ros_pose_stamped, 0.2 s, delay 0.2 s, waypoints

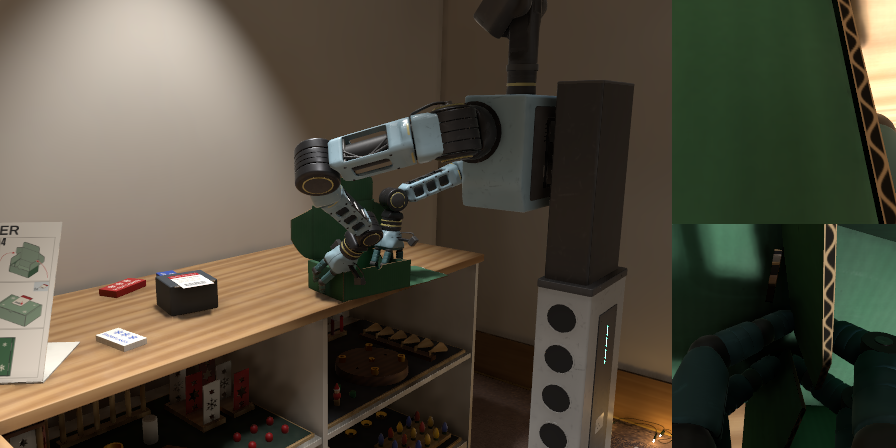R 468 -90 775, 0 12 -99, -4 99 12, 0, tips 18 1 127, 19 15 130, -19 7 127, -19 -10 127. L 518 115 790, 66 -2 -75, 11 99 7, 12, tips 18 14 132, 19 -15 130, -19 -16 130, -19 13 133. Base. Camera -527 1220 1230, 66 -73 -18, -74 -67 0
right_pose: {position: {x: 0.4677, y: -0.0898, z: 0.7754}, orientation: {x: -0.019, y: 0.998, z: 0.059, w: 0.002}}
right_gripper: {position: 0.0000}
right_thumb: {thumb_x: 0.0181, thumb_y: 0.0006, thumb_z: 0.1269}
right_index: {index_x: 0.0186, index_y: 0.0147, index_z: 0.1298}
right_middle: {middle_x: -0.0186, middle_y: 0.0066, middle_z: 0.1265}
right_ring: {ring_x: -0.0186, ring_y: -0.0100, ring_z: 0.1266}
left_pose: {position: {x: 0.5184, y: 0.1151, z: 0.7899}, orientation: {x: 0.062, y: 0.933, z: 0.015, w: 0.355}}
left_gripper: {position: 0.0120}
left_thumb: {thumb_x: 0.0177, thumb_y: 0.0135, thumb_z: 0.1317}
left_index: {index_x: 0.0186, index_y: -0.0147, index_z: 0.1297}
left_middle: {middle_x: -0.0186, middle_y: -0.0159, middle_z: 0.1303}
left_ring: {ring_x: -0.0186, ring_y: 0.0129, ring_z: 0.1327}
base: {forward: 0.0000, left: 0.0000, turn_left: 0.000}

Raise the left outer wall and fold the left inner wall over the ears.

right_pose: {position: {x: 0.4691, y: -0.0903, z: 0.7721}, orientation: {x: -0.022, y: 0.998, z: 0.060, w: -0.001}}
right_thumb: {thumb_x: 0.0183, thumb_y: 0.0071, thumb_z: 0.1233}
right_index: {index_x: 0.0186, index_y: 0.0044, index_z: 0.1263}
right_middle: {middle_x: -0.0186, middle_y: -0.0012, middle_z: 0.1230}
right_ring: {ring_x: -0.0186, ring_y: -0.0033, ring_z: 0.1242}
left_pose: {position: {x: 0.5197, y: 0.1165, z: 0.7965}, orientation: {x: 0.061, y: 0.937, z: 0.013, w: 0.345}}
left_gripper: {position: 0.0260}
left_thumb: {thumb_x: 0.0187, thumb_y: 0.0222, thumb_z: 0.1314}
left_index: {index_x: 0.0186, index_y: -0.0207, index_z: 0.1307}
left_middle: {middle_x: -0.0186, middle_y: -0.0205, middle_z: 0.1313}
left_ring: {ring_x: -0.0186, ring_y: 0.0211, ring_z: 0.1315}
base: {forward: 0.0000, left: -0.0001, turn_left: 0.000}
